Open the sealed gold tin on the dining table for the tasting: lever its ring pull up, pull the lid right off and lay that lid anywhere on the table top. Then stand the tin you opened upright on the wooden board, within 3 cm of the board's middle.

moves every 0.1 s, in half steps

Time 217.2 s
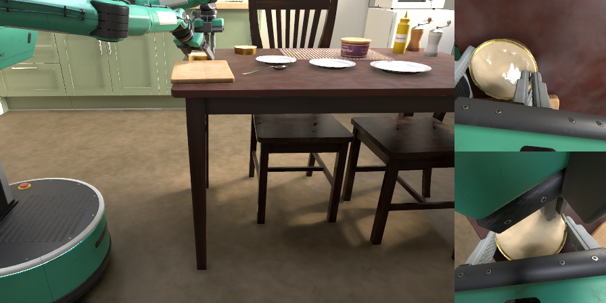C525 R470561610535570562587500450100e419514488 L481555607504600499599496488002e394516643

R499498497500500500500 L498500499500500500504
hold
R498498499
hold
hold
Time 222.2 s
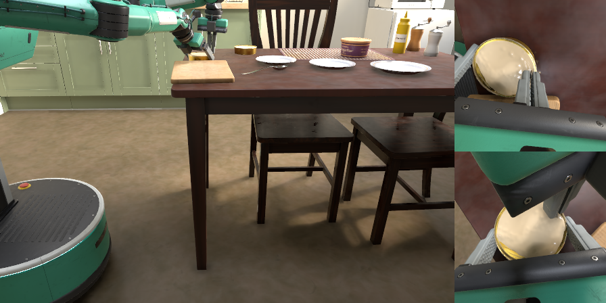C525 R470561610535571561587500450100e419514488 L481555607492600501599508487003e398515638

L499498497501500503500
L499496497501500503500
L499496497500500504500
L499498497502500505500
hold
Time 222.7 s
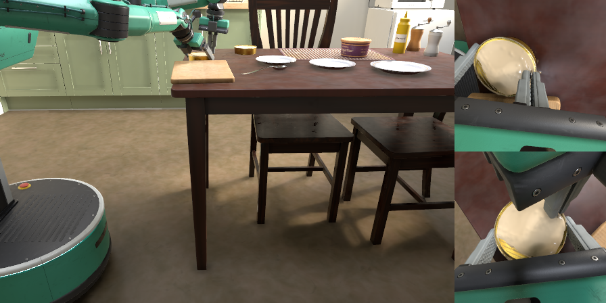C525 R470561610535570561587500450100e419514488 L481556607488599501598512487003e400514636

L498496499501500503500
L498496499500500504500
hold
L499498497501500503500
L499498497501500503500
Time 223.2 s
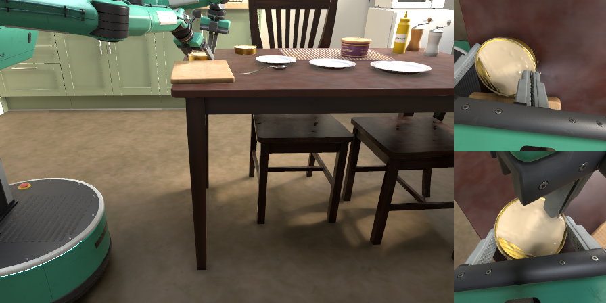C525 R470561610535570562587500450100e419514488 L481555607484599502598516487003e401514634

L499498497500500504500
L498496499500500504500
L498496499503500504500
L498498499503500504500e509488491
L499498497
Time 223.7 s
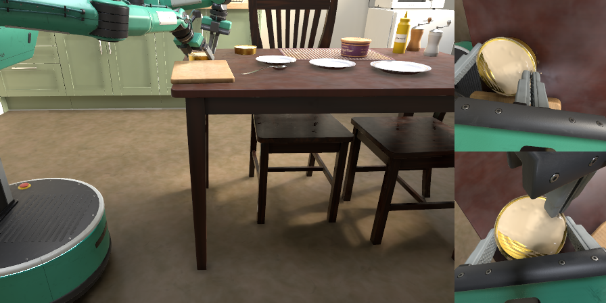C525 R470561610535570562587500450100e419514488 L481555607480598503597520488003e403513633

hold
hold
hold
hold
hold
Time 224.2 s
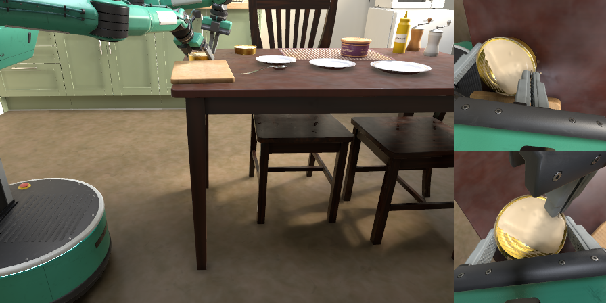C525 R470561610535570562587500450100e419514488 L482555607480598503597520488003e403512633

hold
hold
L496498498499500497500
L496498498498500495500
L496498498499502493500
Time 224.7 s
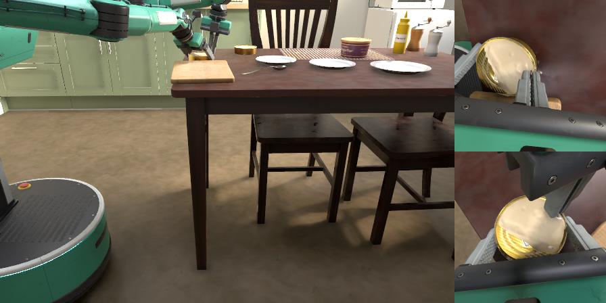C525 R470561610535570562587500450100e419514488 L481555607482598502598518487003e402512634

L496500498499502493500
L496500500499500493500
L496500498499500493500
R498498499 L496502498
hold
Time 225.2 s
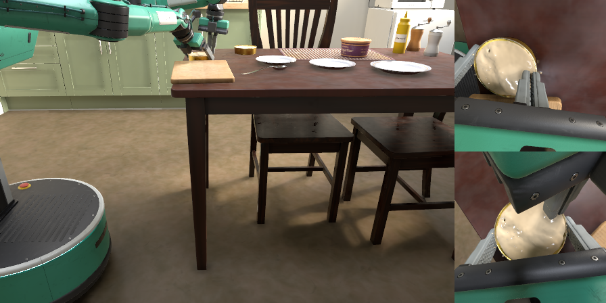C525 R470561610535570561587500450100e419514488 L481556607488599502598512486003e400513637

hold
hold
hold
hold
hold
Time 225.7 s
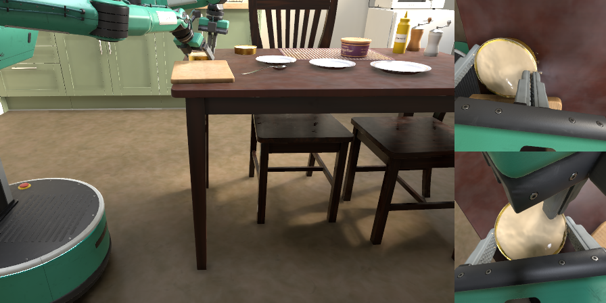C525 R470561610535570561587500450100e419514488 L481556607488599502598512486003e400513637

hold
hold
hold
hold
hold
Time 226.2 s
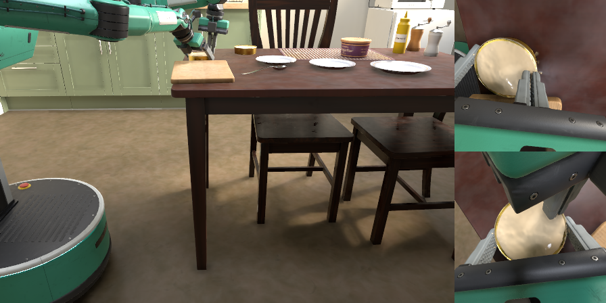C525 R470561610535570561587500450100e419514488 L481556607488599502598512486003e400513637

L498494499
L498490499501502498515
L496490498499502493500
L496492496498504486500
L496492496497504483500
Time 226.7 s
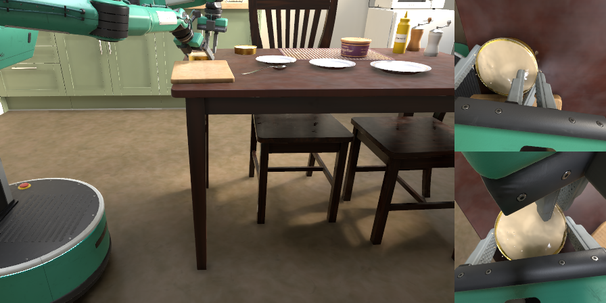C525 R470561610535570561587500450100e419514488 L481555607494600501599507484018e397513639

L496490498497504483500
hold
L498498499500500496500
hold
hold
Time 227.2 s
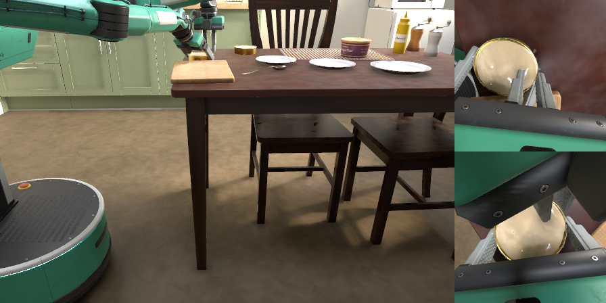C525 R470561610535571561587500450100e419514488 L480554607502600500598498483018e394514642

R496498498500500500510
hold
hold
R499496497
R497496496
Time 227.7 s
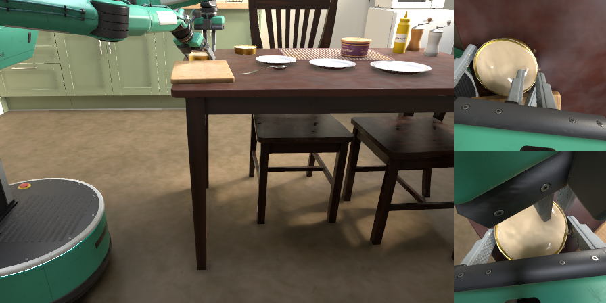C525 R470561610535571561587500450110e419514488 L480554607502600500598498483018e394514642

R491488487
R486480475
R484478470
R480478469
R476480463
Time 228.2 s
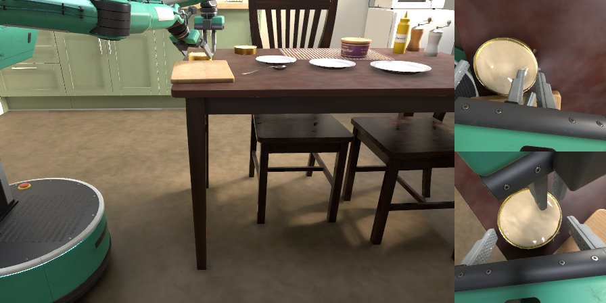C525 R467557604536570561587500450110e423512480 L480554607502600500598498483018e394514642

R472482452
R467482445e517490439
R464484439e516490437 L497496496499500497497
R463484436e514490433 L496496498496502487500
R461486435 L496496498495502475497
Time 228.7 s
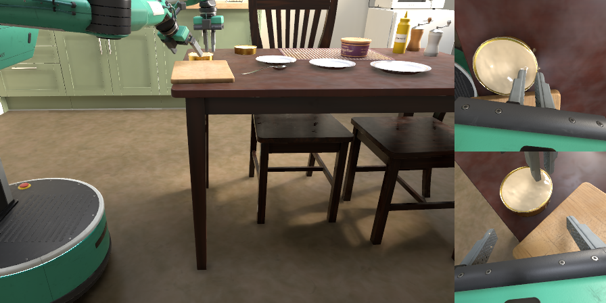C525 R458553589536570562586500450110e428509462 L480554607506600499598494482015e392515644

R460486437 L496494500494502468500
R464486442 L495494497494502468500e452508536
R480490465 L496494498494502468500
R491496487 L496494498494502468500
L496494498494502468500
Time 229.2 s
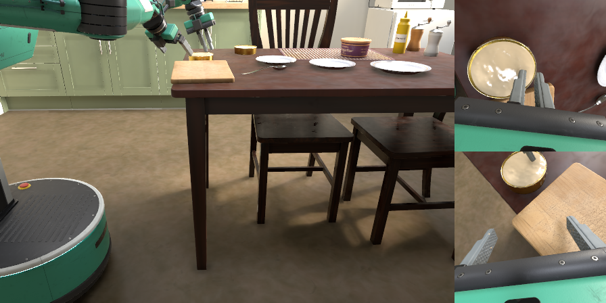C525 R451550577536570561587500450110e429509450 L480553607536593493591463482014e379517654

L495494497493502470500
L495494497496502482500
hold
hold
L499498497
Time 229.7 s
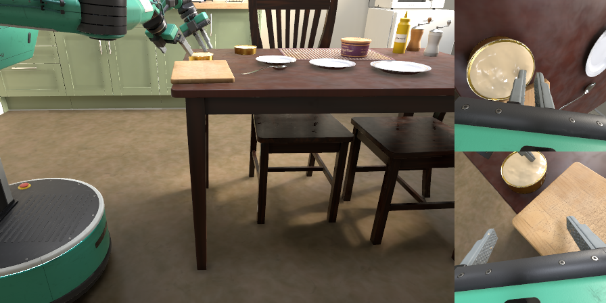C525 R451550577535571561587500450110e429509450 L479552606549587490585450482014e372518658

hold
hold
hold
L499496497
hold
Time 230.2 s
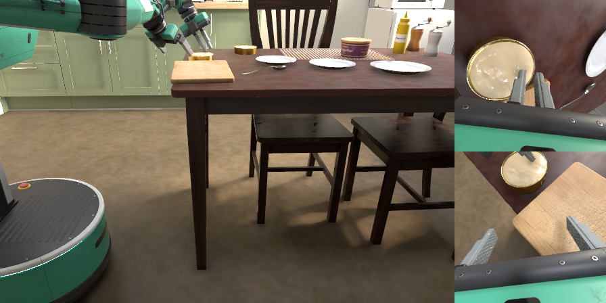C525 R451550577535571561587500450110e429509450 L479552606549587490585450482014e372518658

hold
hold
hold
hold
hold
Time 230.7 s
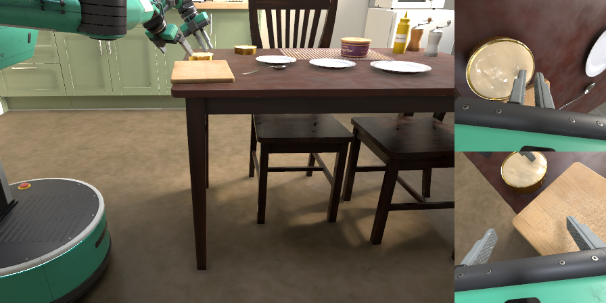C525 R451550577535571561587500450110e429509450 L479552606549587490585450482014e372518658

hold
hold
hold
hold
hold
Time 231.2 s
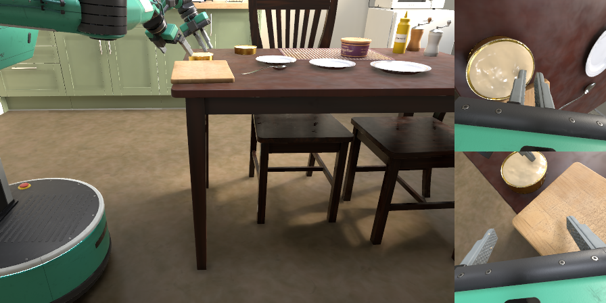C525 R451550577535571561587500450110e429509450 L479552606549587490585450482014e372518658

hold
hold
hold
hold
L494506499501500498510
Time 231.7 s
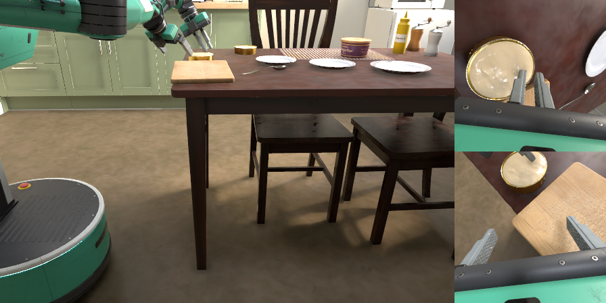C525 R451550577535571561587500450110e429509450 L479552606549587490585450482014e372518658

L493512501
L495512502500500500500
L498510499
L499508497
L499504497
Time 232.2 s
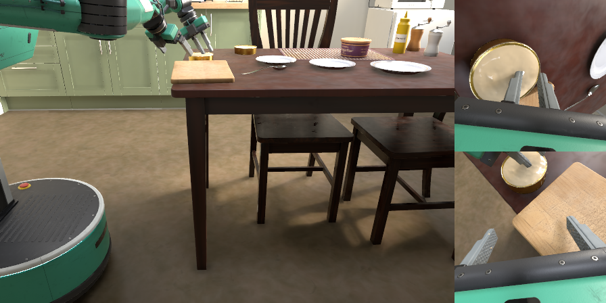C525 R451550577535571561587500450110e429509450 L479556607549587490585450482024e371519658

L498504499
L498506499
L498506499
L498506499
L498506499
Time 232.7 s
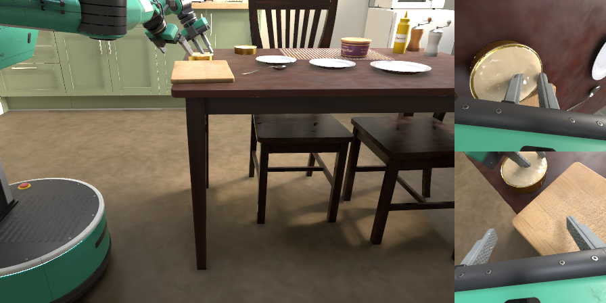C525 R451550577535571561587500450110e429509450 L479557607549587490585450482023e371520658

L498504499
hold
hold
hold
hold
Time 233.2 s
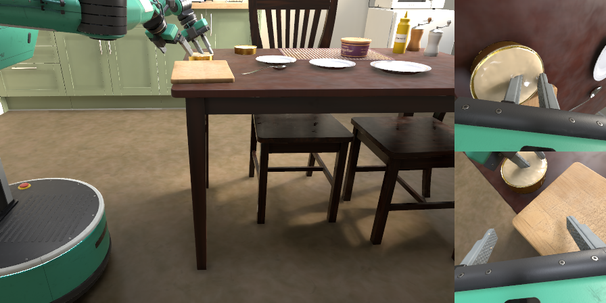C525 R451551577535571561587500450110e429509450 L479558607549587490585450482024e371520658

hold
hold
hold
hold
hold
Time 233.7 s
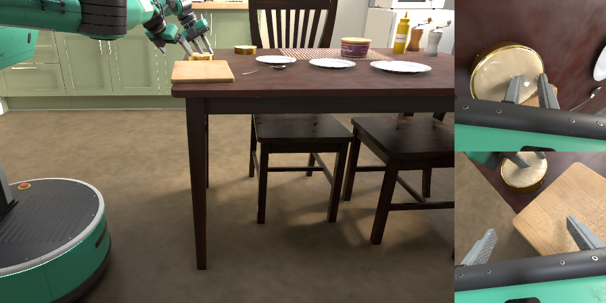C525 R451550577535571561587500450110e429509450 L479558607549587490585450482024e371520658

L496500498
L496502498
L496502498
L496500498500500500497
hold
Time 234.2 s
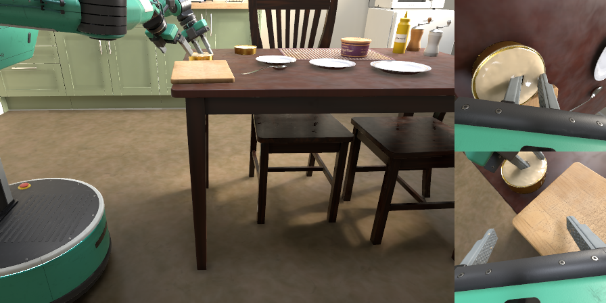C525 R451550577535571561587500450110e429509450 L478558607549586490585450482023e370520658

hold
L498500499
L498502499500500500497
hold
L499502497499500502497
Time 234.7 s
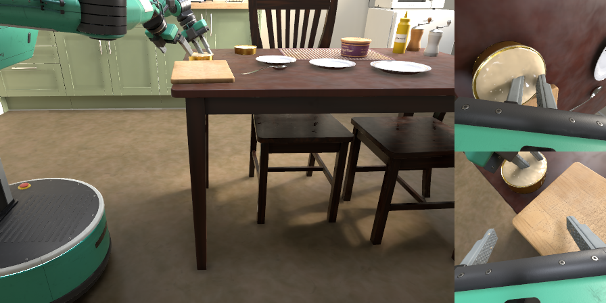C525 R451550577535571561587500450110e429509450 L478559607550586490584449482018e370520658

L501502498
L501500498502500501497
L501500498
L499498497500500500497
L499498497
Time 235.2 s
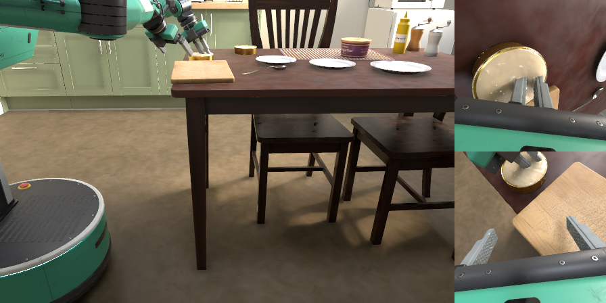C525 R451550577535571561587500450110e429509450 L478559607549587490585450482011e370521658

L501498498500500500497
hold
L502498496501500498497
hold
hold
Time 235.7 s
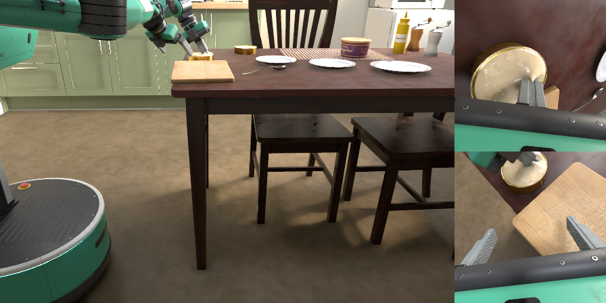C525 R451550577535571561587500450110e429509450 L479560607549587490585450482000e371521658

hold
L498496499
hold
hold
hold
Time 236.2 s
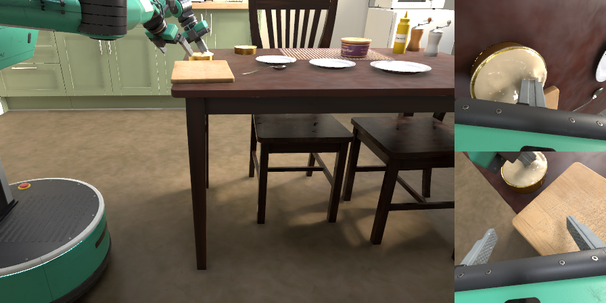C525 R451550577535571561587500450110e429509450 L479560607549587490585450482000e371521658

hold
hold
hold
hold
hold
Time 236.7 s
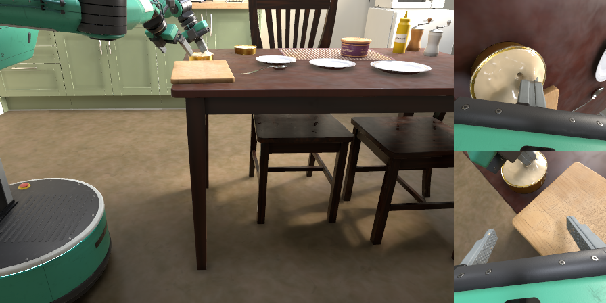C525 R451550577535571561587500450110e429509450 L479559607549587490585450482000e371521658

L491498500
L481498502e489492508
L476496503
L473496504
L476496503
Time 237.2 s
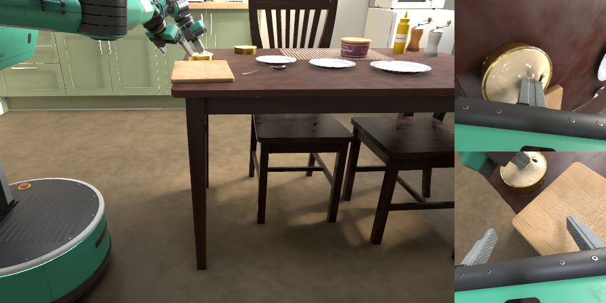C525 R451551577535571561587500450110e429509450 L475559607549586490584450482000e367519660

L480494503
hold
R499498497 L494496499
hold
hold
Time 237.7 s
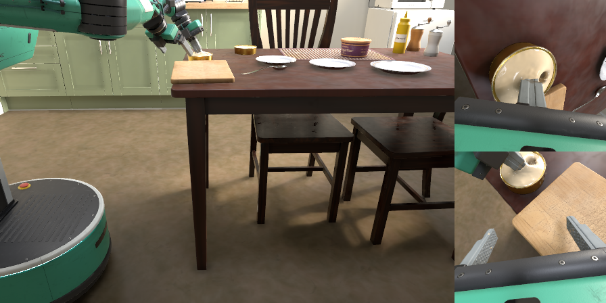C525 R451550577535571561587500450110e429509450 L472559608549587490585450482000e365519661

R498498499
L498498499
hold
hold
hold
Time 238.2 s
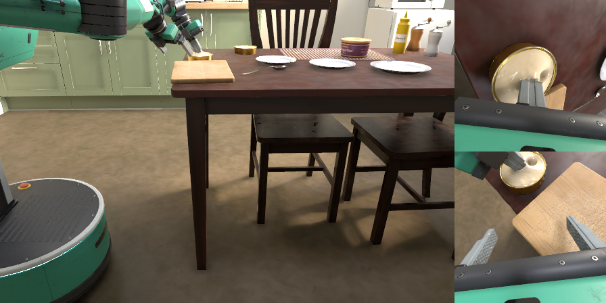C525 R451551577535571561587500450110e429509450 L472559608549587490585450482000e365519661

hold
L502494496500500500512
L506490496500500500524
L509488496
L506490496500500500512
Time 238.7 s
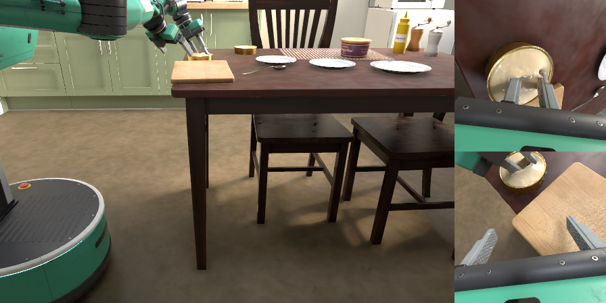C525 R451551577535571561587500450110e429509450 L474558608549587490585450482024e367519661

L509488496
L506490496500500500512
L509488496
L508492497500500504510
L511492496503500508500
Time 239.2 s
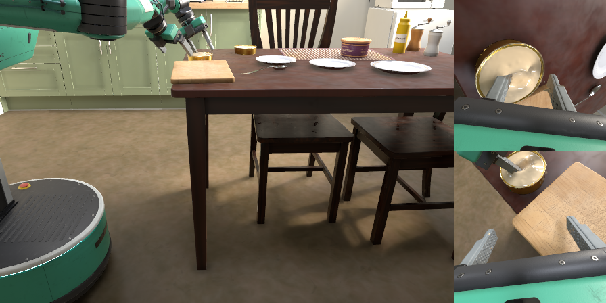C525 R451550577535571561587500450110e429509450 L477556607548587489585451482058e370519659

L508496497504500513500
R499498497 L506498496505500516500
L502502496504500518500
L502504496505500521500
L499508497504500522500
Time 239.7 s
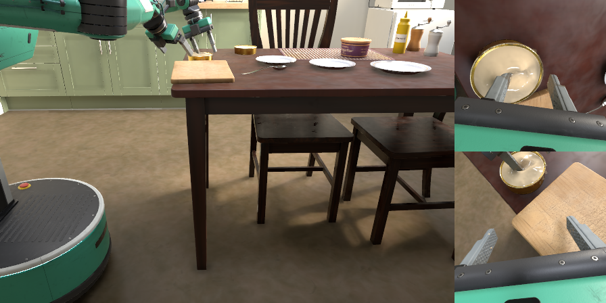C525 R452550577535571561587500450110e429509450 L478557607532594493592467480058e378518654

L499508497503500517500
L499506497504500511500
L499506497
L498506499
hold
